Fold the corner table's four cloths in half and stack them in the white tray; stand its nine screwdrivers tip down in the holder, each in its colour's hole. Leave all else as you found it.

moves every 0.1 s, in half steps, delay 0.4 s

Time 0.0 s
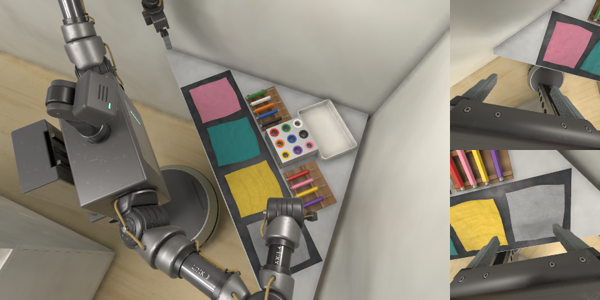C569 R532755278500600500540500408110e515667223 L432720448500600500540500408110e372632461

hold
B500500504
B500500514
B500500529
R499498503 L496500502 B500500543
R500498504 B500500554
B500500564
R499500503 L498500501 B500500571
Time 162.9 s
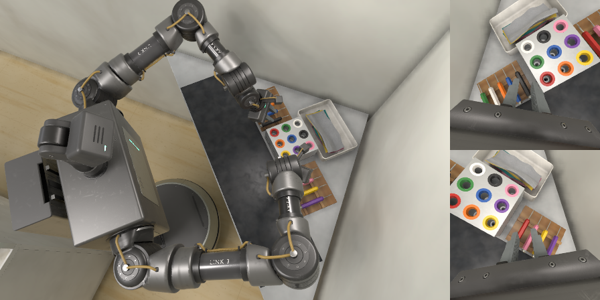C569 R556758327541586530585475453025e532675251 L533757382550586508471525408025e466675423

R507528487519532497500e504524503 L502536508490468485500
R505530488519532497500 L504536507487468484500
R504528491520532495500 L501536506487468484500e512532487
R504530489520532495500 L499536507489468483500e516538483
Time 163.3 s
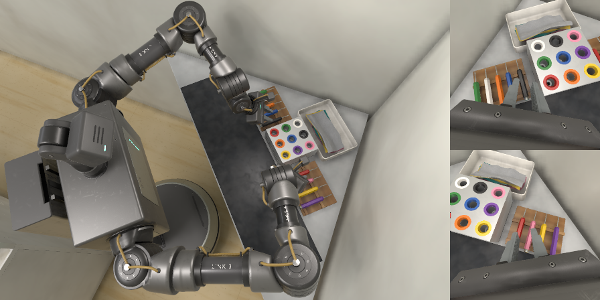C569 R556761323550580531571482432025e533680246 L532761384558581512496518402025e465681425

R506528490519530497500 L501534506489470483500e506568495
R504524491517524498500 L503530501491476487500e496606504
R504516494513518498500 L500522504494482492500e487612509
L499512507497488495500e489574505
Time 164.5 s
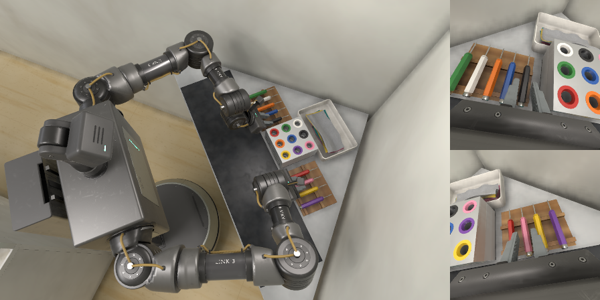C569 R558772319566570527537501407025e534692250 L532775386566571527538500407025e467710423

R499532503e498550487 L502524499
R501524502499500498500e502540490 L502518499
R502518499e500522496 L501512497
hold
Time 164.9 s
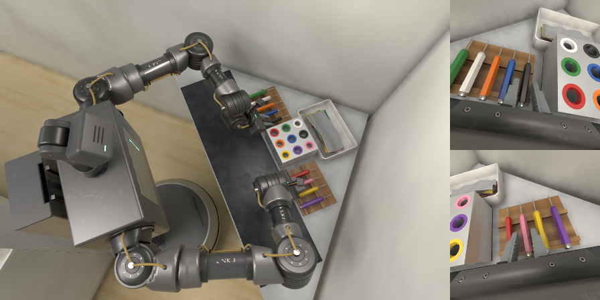C569 R558778320565571526537500407025e534696250 L532779386566571527537500407025e466712423

L498502501
R498500501
L500500500
R500500500500500500494 L499500498498500501494
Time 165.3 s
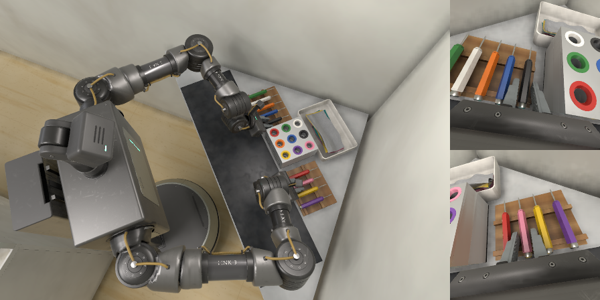C569 R558783320566571526537499407025e534704249 L533783386566571526537500407025e465715424

hold
L500500500500500500500
R500500500500500500494
L500500500500500500494
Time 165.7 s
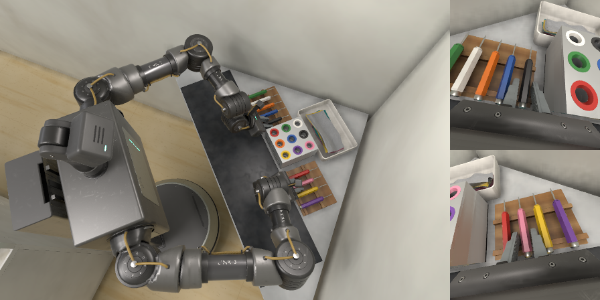C569 R558783320566571526537499407025e534704249 L533783386566571526537500407025e465715424

R499500498500500500494
L500500500500500500494
hold
hold
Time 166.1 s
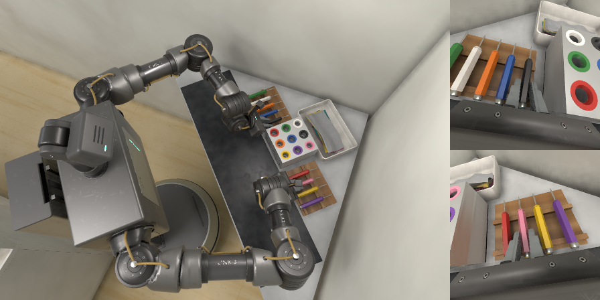C569 R558783320566571526537499407016e534704249 L533783386566571526537500407016e465715424

hold
L498482501
L498464501
L497440499503502501500
L496430496505506502500
L492434493513516504500e513440495
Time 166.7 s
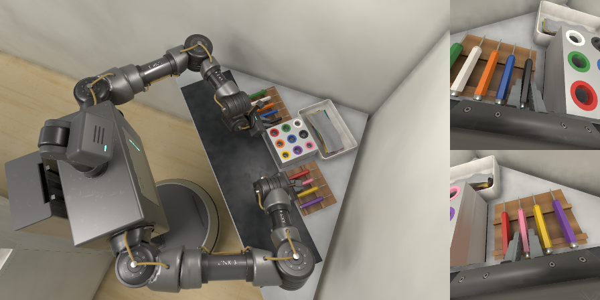C569 R558783320566571526537499407016e534704249 L533783386566571526537500407016e465715424

L487450493520524508500e510432493
L487462496523526511500e510434493
L487468497523526511500e505434493
L489474496522528509500e504440496
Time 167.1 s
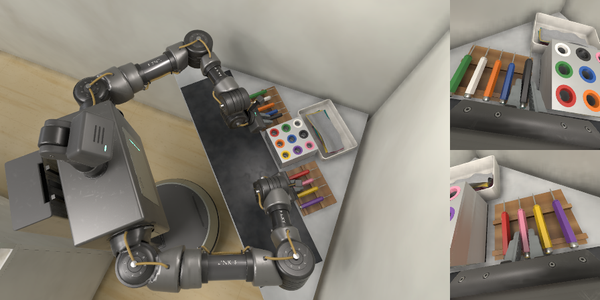C569 R558783320566571526537499407016e534704249 L532772386566571526535501406016e467709424

L491476496524530508500e503440492
L491478496524528508500e500442491
L491478496523528511500e499442489
L491480496523528511500e497444490
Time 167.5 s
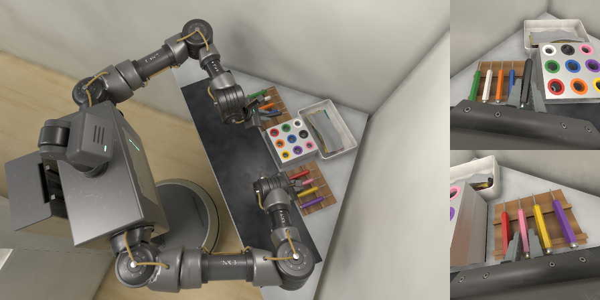C569 R558783320566571526537499407016e534704249 L529763385566571525517518403016e469695423

L494482496524528508500e496446488
L495482498523528506500e495458494
L495480498524530508500
L497480499522528509500
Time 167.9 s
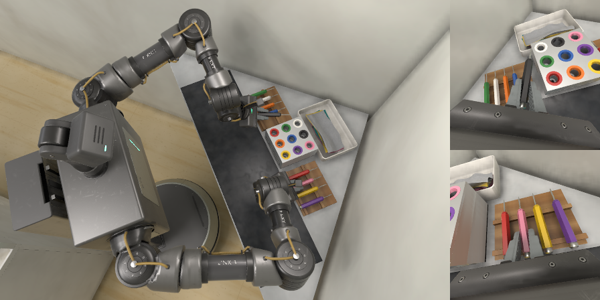C569 R558783320566571526537499407016e534704249 L528758384567571523495535407016e469683421

L499482498522528509500
L501482497523528506500
L503482496523528506500
L503482496523528506500
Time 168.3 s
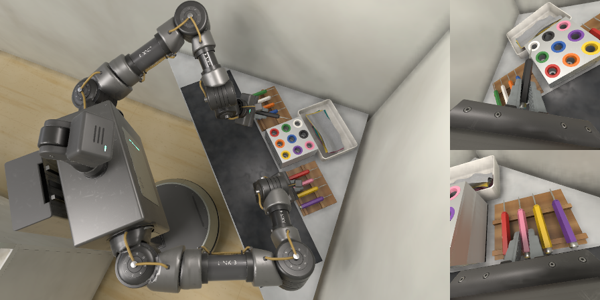C569 R558783320566571526537499407016e534704249 L526754383567571522473550418016e467674419

L504482494523530506500
L504482491523530506500
L504484491523528506500
L506484490523528506500
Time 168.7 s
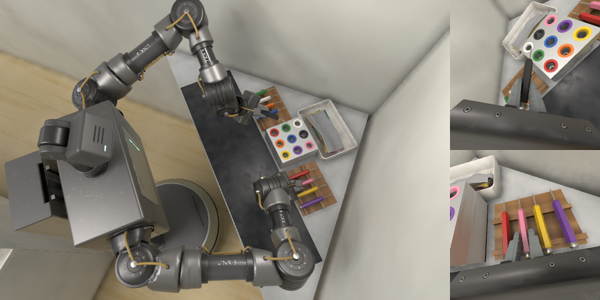C569 R558783320566571526537499407016e534704249 L526751383567571520455561435016e466670420

L506484490523530506500e496482496
L506484490524530504500e496482496
L508486489524530504500e497486495
L508488489523528506500
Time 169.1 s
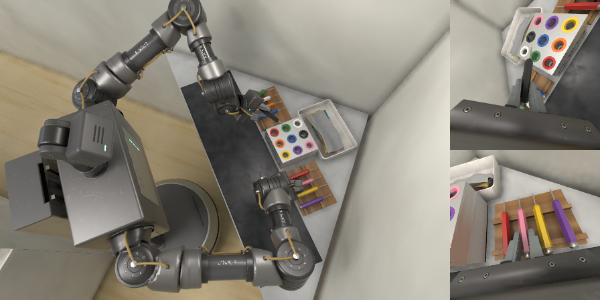C569 R558783320566571526537499407016e534704249 L527747381568571517440568457016e465668420

L509488487523528506500
L509488487522530504500
L507488487524530504500e499502503
L508490489524530504500
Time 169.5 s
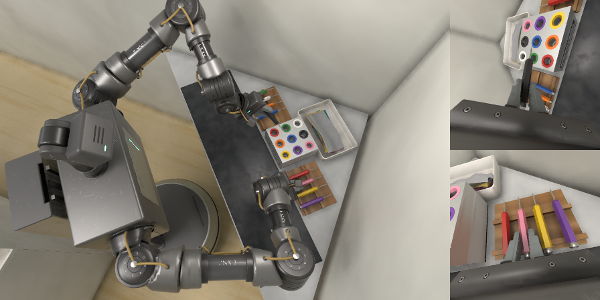C569 R558783320566571526537499407016e534704249 L529744379569571515431571483016e464664419

L510492488524530504500
L511492486523528502500
L511494486523528502500
L512496487524530504500
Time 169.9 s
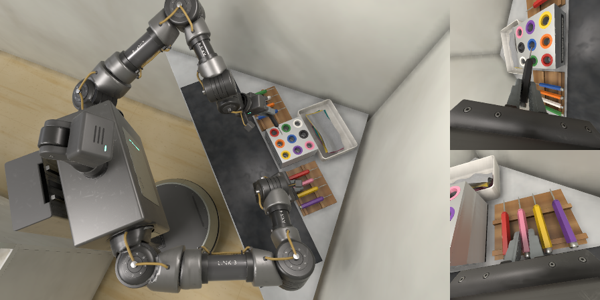C569 R558783320566571526537499407016e534704249 L530741376569571513428568511016e464663419

L512496487524530504500
L516496487523528502500
L521498487523530502500
L526498489524530504500
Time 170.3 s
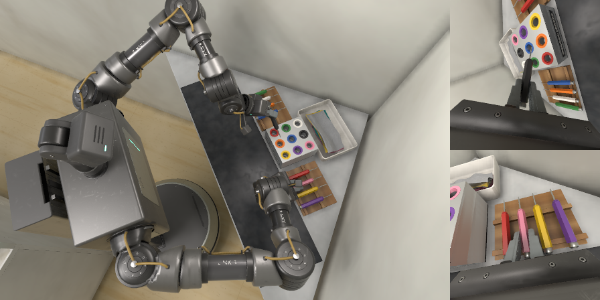C569 R558783320566571526537499407016e534704249 L533740374570571510432563537016e465663418

L529498492523530502500
L531498491523528502500e505496488
L534498492523528502500e506496486
L538496490523530502500e507498487
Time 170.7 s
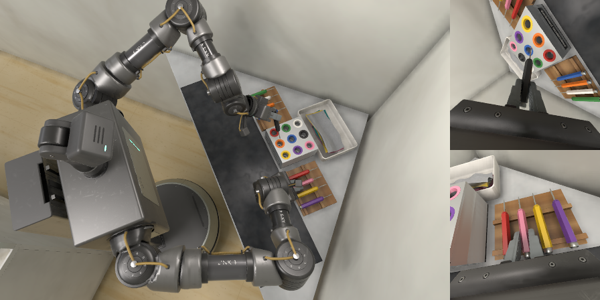C569 R558783320566571526537499407016e534704249 L536739371571571507441552562016e465662416

L540498491523530502500e509502487
L541498493524530499500
L542498495524530499500
L544498494524530499500
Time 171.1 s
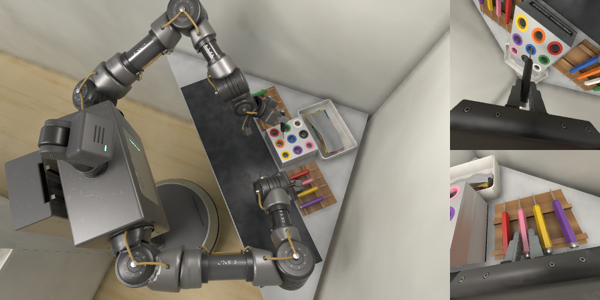C569 R558783320566571526537499407016e534704249 L543739369570571505455539581016e467662414

L546498494524530499500
L546500494524530499500
L546502497524528499500
L538508499520522499500
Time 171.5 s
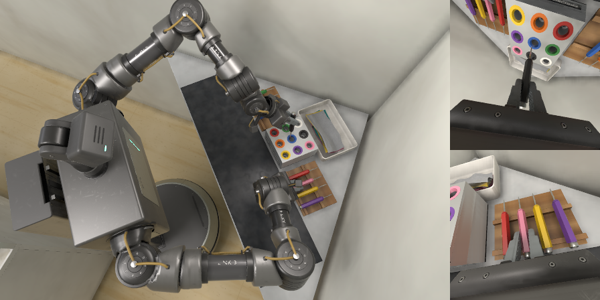C569 R558783320566571526537499407016e534704249 L552739367571571502474523594016e469663411

L530512501513516500500
L516508501506508499500
hold
hold
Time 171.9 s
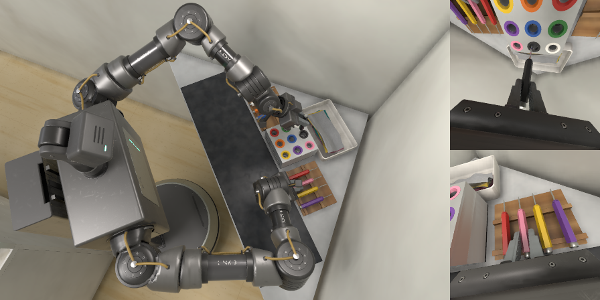C569 R558783320566571526537499407016e534704249 L562739367571571499495506600016e471664407

L498500501500500500500
hold
L500510500
L500520500
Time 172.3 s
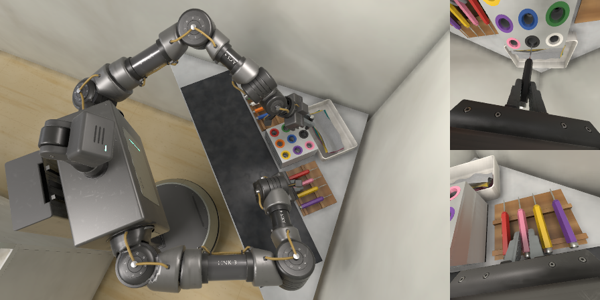C569 R558783320566571526537499407016e534704249 L566741367571570498503500600016e473666405

L498534501
L498544501e509520496
L498544501e509522496
L500540500
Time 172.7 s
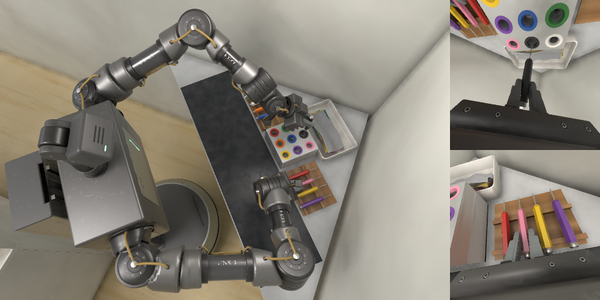C569 R558783320566571526537499407016e534704249 L566742367571570498503500600016e473666405

L500534500
L500530500
L498532501
L500528500
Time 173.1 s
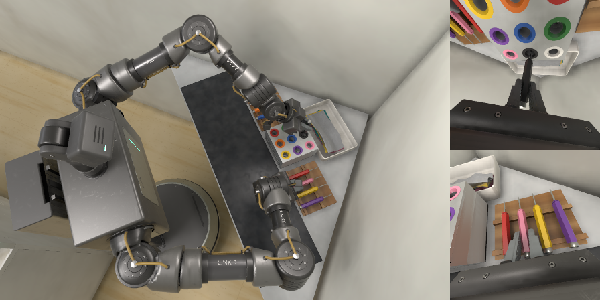C569 R558783320566571526537499407016e534704249 L565750367571570498503500600016e475670404

L500524500
L500516500
L500508500
hold
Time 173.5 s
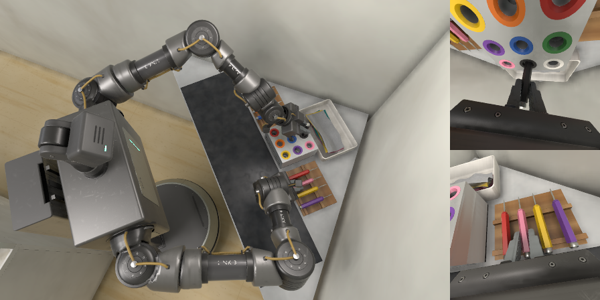C569 R558783320566571526537499407016e534704249 L565757367571570498503500600016e476676404

hold
L498500501500500500510
L498500501500500500509
hold
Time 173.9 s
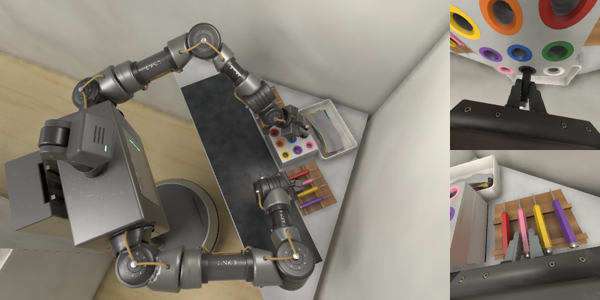C569 R558783320566571526537499407016e534704249 L566760367571570498503500600016e476678404

L500500500
hold
hold
hold
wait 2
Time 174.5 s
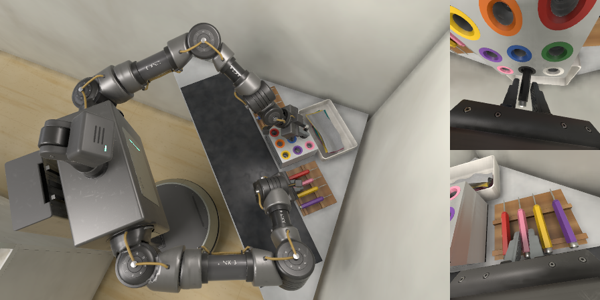C569 R558783320566571526537499407016e534704249 L565760367571570498503500600025e476678404

hold
hold
R498484501 L487488500
R498464501 L473474500
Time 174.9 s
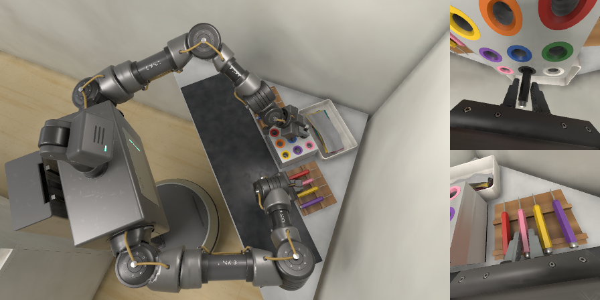C569 R558783320566571526537499407016e534704249 L565760367571570498503500600025e476679404

R496440500497498499500 L458456501498498501500
R495426498495494498500e503440505 L447446502496494500500
R492434497488484495500 L441452507488486499500
R494448496480476492500 L437464514480478501500
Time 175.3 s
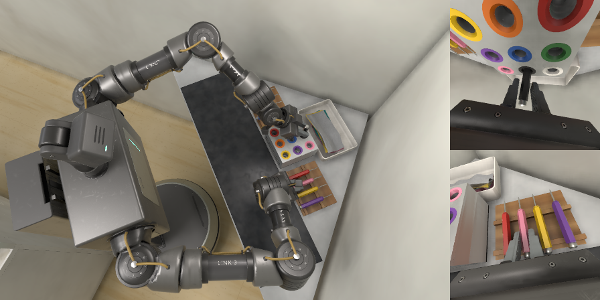C569 R558781320566571526537499407016e534703249 L564759367571570498503499600025e476678405

R494462496477472489500 L441478516476472501500e472476534
R495470498477472489500 L450484516476470501500e478482527
R495476498477472489500 L455488518476470501500e480486523
R495476498475472490500 L458490519476470501500
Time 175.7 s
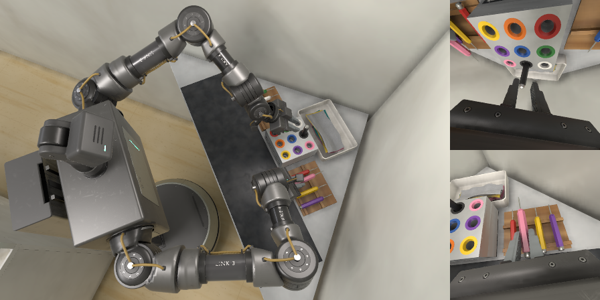C569 R557767319566571527545493411016e534693249 L553749368571570499496505600025e471669411

R495478498477472489500 L461492520475470499500
R495478498478470491500 L463494521475470499500
R496480497478470491500 L466494522475470499500
R496480497477472489500 L470494520475470499500
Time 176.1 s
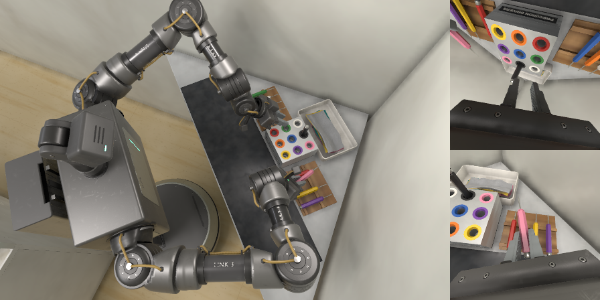C569 R556761319565570528561474425016e534687248 L542746372571570502475523594025e466665417

R497482499478472488500 L473496522475470499500
R496482502478472488500 L474500524475470499500
R498482501478472488500 L476500523477470498500
R498480501478470488500e496478491 L479500524477470498500e488494513
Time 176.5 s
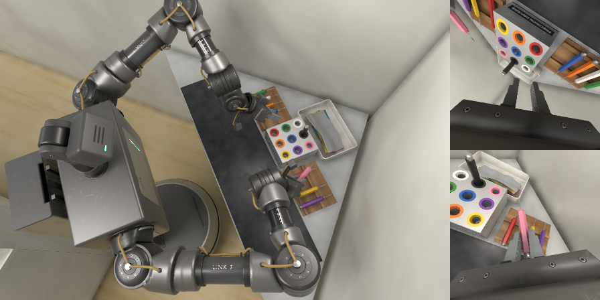C569 R555757318564571530572458445016e533683246 L534744376571570504456540581025e463665422

R498480501478470488500 L480500523477470498500
R499482503478470488500 L481502525475470499500
R498482505478470488500 L480504526477470498500
R499482507478470488500 L482502527476470496500
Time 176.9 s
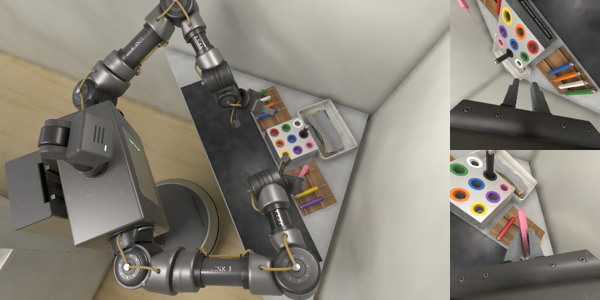C569 R554753319563570532577445468016e533680245 L529744381571570507441553561025e460665426

R497484508478470488500 L482502527476470496500
R497484508480470488500 L481502525476470496500
R496484511479470486500 L483502524476470496500
R496484511479470486500 L483504524476470496500
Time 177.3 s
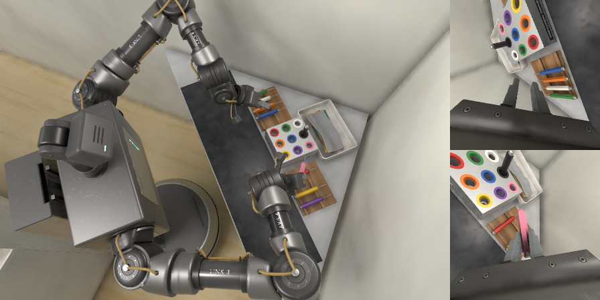C569 R554749319562570535576436495016e532676242 L525745386570571510431563537025e457665429

R497486513480470488500 L485504523476470496500
R497486513480472488500 L485504523478470496500e490498507
R497486513480470488500 L487504522477470494500e488498508
R496486513480470488500 L486504521477470494500
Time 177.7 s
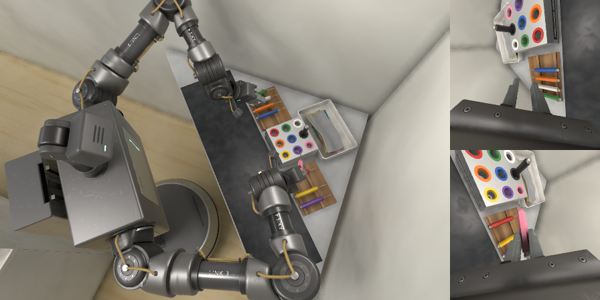C569 R553746321560570538568430522016e531674241 L522745391569571512428569509025e454666433

R497488513481470485500e496486502 L488504520475470495500
R496490513481470485500 L489504519475470495500
R496490515481470485500 L489506519477470494500
R498490514479470486500 L490506516478470496500
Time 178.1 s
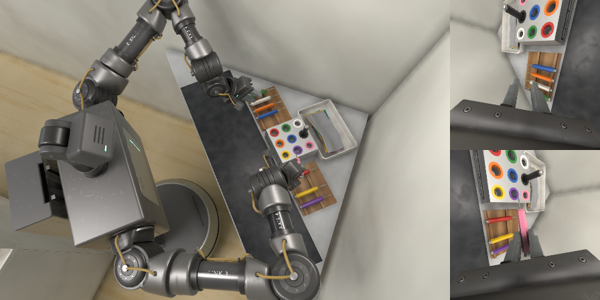C569 R553743324558571540554429545016e531672241 L518746396569571515432571481025e451666436

R498492514482470487500 L493506513477470494500
R498494514482470487500 L495506512477470494500
R498496514481470485500 L496508511477470494500
R499496516481470485500 L498508510476472492500
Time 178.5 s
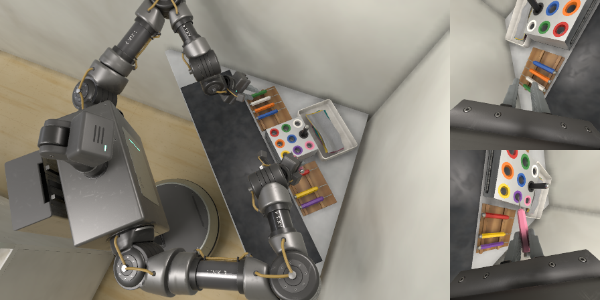C569 R552741327557570543534432565016e530670242 L516747400568571518442568455025e449668438

R501496520483470484500 L498512510476472492500
R506496521483470484500 L500514509476470492500
R510498524483470484500 L503516510476470492500
R513498527482470482500e500494518 L504516509476472492500e502510499
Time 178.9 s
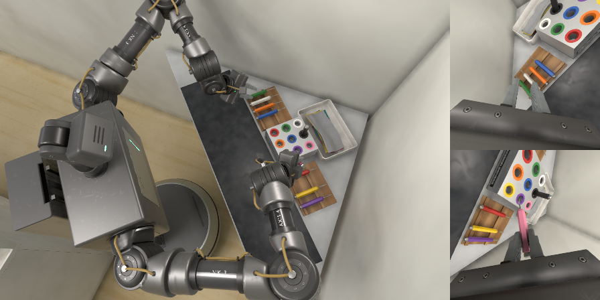C569 R552740330554571545511440579016e530669242 L515749403567571520457560432025e449669439

R514498529482470482500 L504518512477472494500
R517498529483472484500 L504520512476472492500
R518498531483470484500 L505524511476470492500
R522498534483470484500 L507522510476470492500
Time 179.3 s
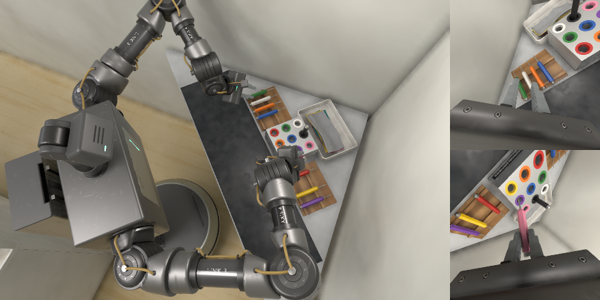C569 R554739335552570548487451586016e530670244 L515752405567571522477548415025e449672440

R523498533482470482500 L509524509476470492500
R524498535482470482500 L507526510477470489500
R525498537484470481500 L509530509477472489500
R527500536484470481500 L512534510477472489500
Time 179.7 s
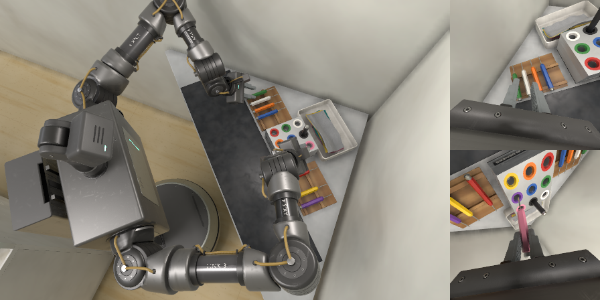C569 R557739341550571550462466586016e530669248 L517756407566571524499533406025e449675441

R529500535484470481500 L514548511476474492500
R531502534485472483500 L516558510479476493500e500548504
R526508529488478486500e497498533 L515556508486482494500e503544501
R520512521490486489500e497500526 L511542504491490496500e503536501
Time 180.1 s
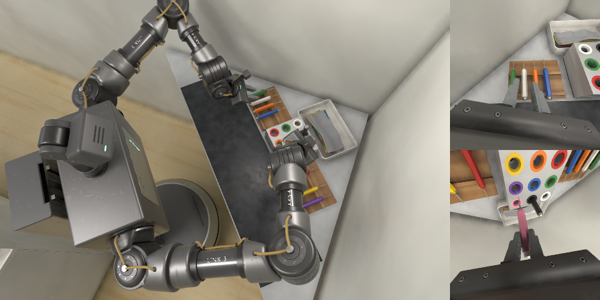C569 R563739349548571552441483579016e530669253 L519762409566571526521515403025e450682441

R512506510495492494500 L504522500e496520502
L500508500
hold
hold
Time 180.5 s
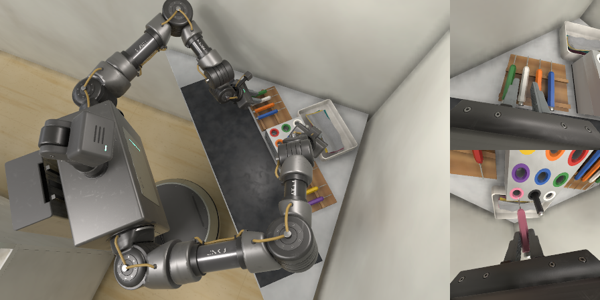C569 R569740356547571553426498568016e530670260 L522773411565571527536501407025e451691442

R498510501 L499502498
R498522501 L500506500
R500534500 L500512500
R499542498 L500516500
